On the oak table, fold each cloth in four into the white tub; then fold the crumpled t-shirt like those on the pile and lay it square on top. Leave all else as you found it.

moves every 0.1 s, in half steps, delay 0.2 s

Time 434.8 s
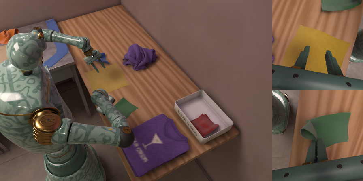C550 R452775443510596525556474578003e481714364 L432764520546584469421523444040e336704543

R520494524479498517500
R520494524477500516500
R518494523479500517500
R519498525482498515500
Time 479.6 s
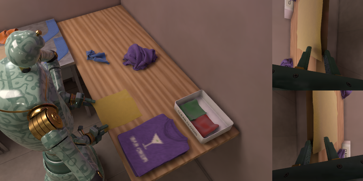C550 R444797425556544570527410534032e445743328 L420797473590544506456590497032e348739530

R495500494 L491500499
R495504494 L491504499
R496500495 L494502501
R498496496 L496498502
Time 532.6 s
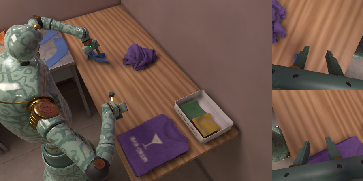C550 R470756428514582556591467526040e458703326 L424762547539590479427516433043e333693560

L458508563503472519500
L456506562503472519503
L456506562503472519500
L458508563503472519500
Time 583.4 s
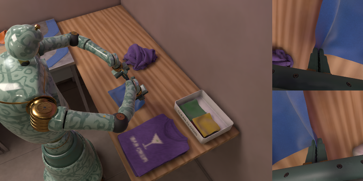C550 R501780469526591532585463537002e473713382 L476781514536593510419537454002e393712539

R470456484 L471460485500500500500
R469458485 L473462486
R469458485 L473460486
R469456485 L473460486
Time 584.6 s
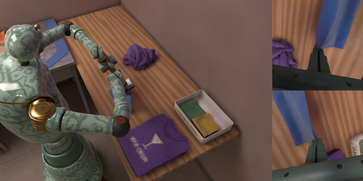C550 R481755458526591532585463537002e477700370 L457757504537592510419538454002e386698549

R465466483 L464466482
R467468484 L468466483
R470470484 L470470484
R471472485 L471472485
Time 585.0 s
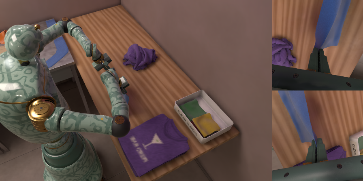C550 R474747455526591532585463537002e477695367 L450750501537592510419538454002e384693550

R470472487 L471474485
R470472487 L471472485
R473474486 L473472486
R478480490 L480478491
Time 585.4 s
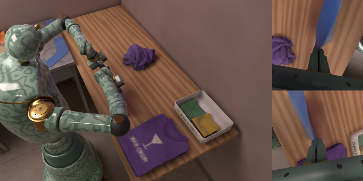C550 R468741452526591531585463537002e477691366 L444744497537592510419538454002e383689551

R486484492 L486486492
R489486495 L487488494
R489488495 L489488495
hold
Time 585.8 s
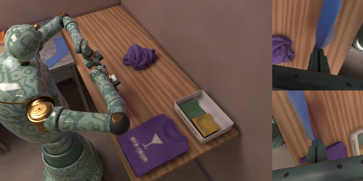C550 R464738450526591531585463537002e477687365 L441740496537592510419538454002e382685552

hold
hold
hold
hold
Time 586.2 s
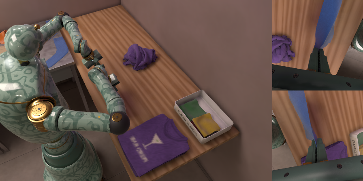C550 R463736449526591531585463537002e477686365 L439739495537592510419537454002e382683552

R498498499
hold
hold
hold
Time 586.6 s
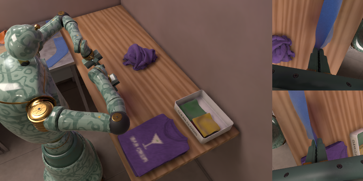C550 R463736449526591531585463537002e477686365 L439739495537592510419537454002e382683552

hold
hold
hold
hold
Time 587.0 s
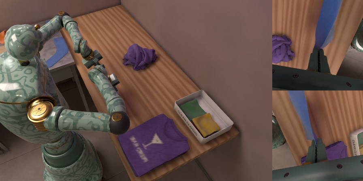C550 R463736449526591531585463537002e477686365 L439739495537592510419537454002e382683552

hold
hold
hold
hold
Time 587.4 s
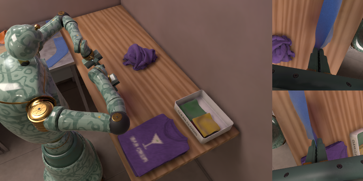C550 R463736449526591531585463537002e477686365 L439739495537592510419537454002e382683552

hold
hold
R519498511 L520498509
R541496521 L542496520
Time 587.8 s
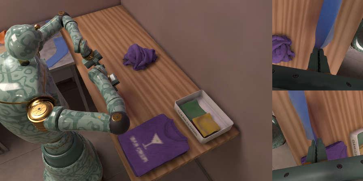C550 R463736449526591531585463537002e477686365 L439739495537592510419537454002e382683552

R554496528 L552496527
R554494528 L554496528
R550494526 L552496527
R550494526 L550496526
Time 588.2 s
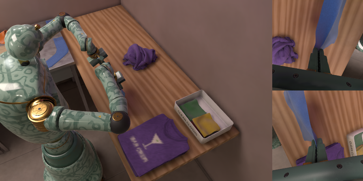C550 R472736453525592531586464537002e478686366 L448738499536593510419537454002e383684551

R550496526 L550496526
R550496526 L551496528
R552494524 L552496527
R549496524 L549498524
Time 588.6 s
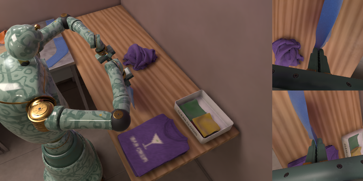C550 R481735458526592531586464537002e478688370 L458738504536593510419537454002e386686549

R533506516 L532508517
R514518508 L514518508
R503526502 L503524502
R502526501 L502524501
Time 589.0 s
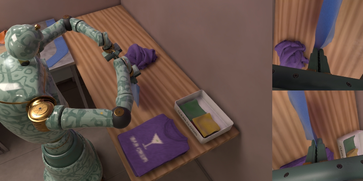C550 R491736463526592531586464537002e478689374 L468739510536593510419537454002e389688547

R495524497502498497500 L495524497502502497500
R486522492503498495500 L487522494502502494500
R480520491503496492500 L480518491502502494500
R480518491502496494500 L480518491502502494500
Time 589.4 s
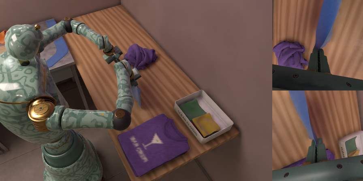C550 R491742463527591532585462537002e478692374 L467744509538592511419539456002e389691547

R481520489502498494500 L482518490503502495500
R481520489503498495500 L482520490503502495500
R476522488503496492500 L479520488502504494500
R475524487504496491500 L475522487503504492500
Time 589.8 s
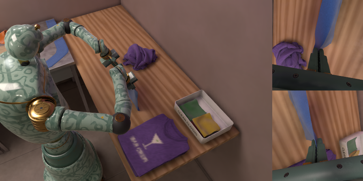C550 R487746461530589534582457538002e477695370 L464748507542590512420543458002e386694549

R475526487504496491500 L475522487504504491500
R475526487504496491500 L476524488504504491500
R473526486504496491500 L475524487504504491500
R473524486504496491500 L475522487504504491500
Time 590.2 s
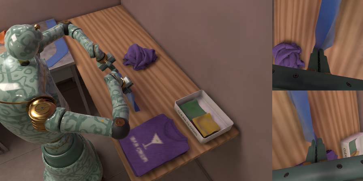C550 R482751459534586538578452539002e477699367 L459753505548587512422548461002e383698550

R473524486504494491500 L475522487504504491500
R476522488503496492500 L478522490503504492500
R484516491502498494500 L486514492
L495504497501502498500
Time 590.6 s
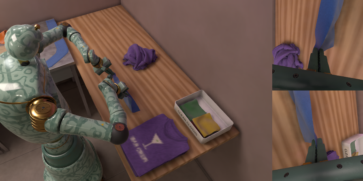C550 R476756456538582542574445540002e475704364 L454758502554583513424555465002e380702551

L498500499
hold
hold
R492506497501498498500 L492506497501500496500
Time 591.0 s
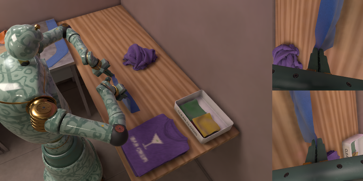C550 R475758455540581542573444540002e475706363 L453759502555583513424556466002e379704551

R482516490503496492500 L483516493503502492500
R473526486505496489500 L475522487505504489500
R471528485505494489500 L473524486505506489500
R471528485505494489500 L476524486505506489500
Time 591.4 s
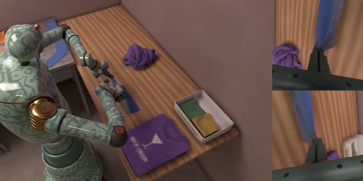C550 R474759454541580544571442540002e474708362 L451761501557581513425558467002e377706551

R471528485505496489500 L476526486505504489500
R471528485505496489500e488524489 L475526487505504489500
R473528486505494489500 L473524486505506489500
R473526486504494488500 L473524486505506489500
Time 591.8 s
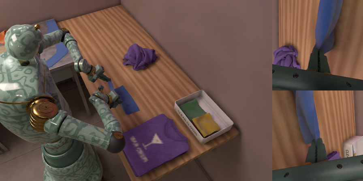C550 R467766451546574549564434540002e471714359 L445767498564575514430565472002e374712551

R471528485504494488500 L473526486505504489500
R471526485505494489500 L475524487504504488500
R471526485505494489500 L475524487504506488500
R470526487505496489500 L473522486505506489500
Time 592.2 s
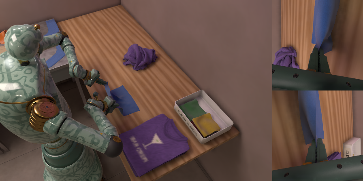C550 R461772448549569553557428540002e468720356 L440772495570569515434572477002e370718550

R471528485505496489500 L473524486505506489500
R471526485506494487500 L473524486505504489500e487520494
R470526484506494487500 L473524486505504489500e487520494
R470526484505494489500 L473524486505506489500
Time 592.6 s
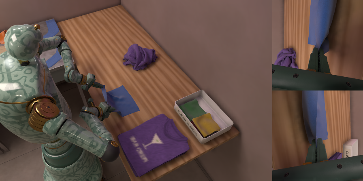C550 R455777445553563557550423539002e464726354 L434778492576563514439577482002e365723549

R471526485504494488500 L472524488505506489500
R473524486504496488500 L474520489504504491500
R476518488504496491500e488516499 L478516490504504491500
R478514490505496493500 L481512489503504492500
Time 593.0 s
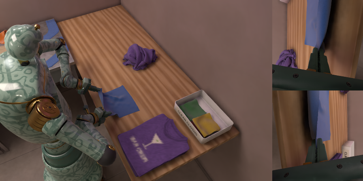C550 R449783442555556562541417538002e460731351 L429782489582556513445583487002e362728547

R480512491503496495500 L481512489502502494500
R478512490502496494500 L480510491505502493500
R479512488503498492500 L480510491505504493500
R479514488503498492500 L481510489503504492500
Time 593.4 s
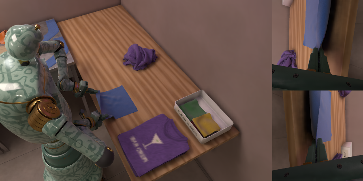C550 R445786440556552564537415537002e457734351 L425785487584552512449585490002e359731546

R478512490503496492500 L481512489502504494500
R484508491 L486508492502502494500
hold
R498500499501500498500
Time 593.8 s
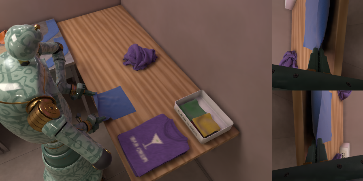C550 R440789437557548567531412536002e454737350 L420788485587548511453588494002e357734544

hold
hold
L498500499
L494504498
L488508496e501502498
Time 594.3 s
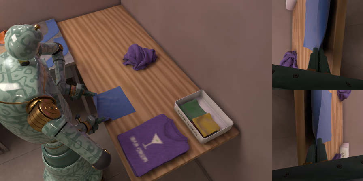C550 R440789437558547567530412535002e454738350 L420788485588547511454588494002e356735544

L483510496
L486510495500500500523
L491502496
L497492498500500500533
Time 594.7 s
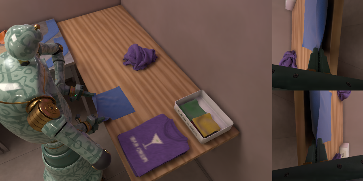C550 R440789437558547567530412535002e454738350 L418789484588547511454589494002e356735543

L502484501
L504482501
L503486500
hold
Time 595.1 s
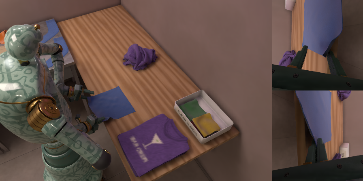C550 R440789437558547567530412536002e454738350 L417788484588547511454588494050e355735543

hold
hold
L494506498
L486512495500500500497
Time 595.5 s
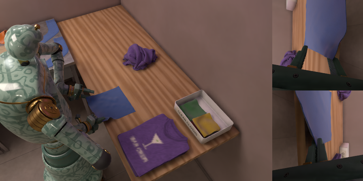C550 R440789437558547567530412536002e454738350 L417787484588547511454588494050e355735544

L483516493
L486514492
L490510490
L495506487500500500497
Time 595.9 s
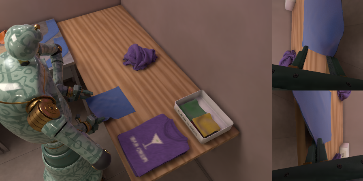C550 R440789437558547567530412536002e454738350 L415789483588547511454588494047e354736543

L497506483
L496506485500500500480
L497502490
L496498495500500500476
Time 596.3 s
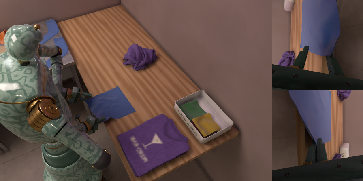C550 R440789437558547567530412536002e454738350 L414791480588547511454588494029e354739541

L492500497
L490502498
L491504499
hold
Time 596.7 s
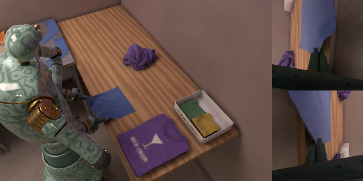C550 R440789437558547567530412536002e454738350 L413791479588547511454588494002e353740540

hold
hold
R506498502496500509500 L505490503496500509500e512486511
R513494502490500518500 L509484509492500519500
R516492501488500521500 L512480511490500522500
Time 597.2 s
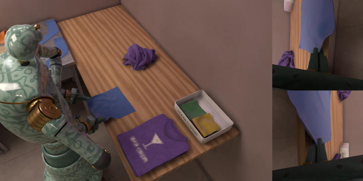C550 R440789437558547567530412536002e454738350 L412792479588547511454588494002e353740540

R515492503490500522500e528468502 L512480511490500522500
R515488506490500522500e530464506 L513480509490500522500
R516486509490500522500 L513482509490500522500
R516482509488500524500 L516484509487500522500
